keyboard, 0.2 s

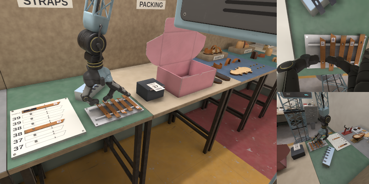R -149 431 666, 5 99 9, 84 -9 53, 19, tips 0 -22 158, 30 123 158, 0 20 160, -30 125 157. Base. Camera 496, 3 49 87, 100 -5 0

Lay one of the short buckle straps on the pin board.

> d2 f11 k1 q2 l2
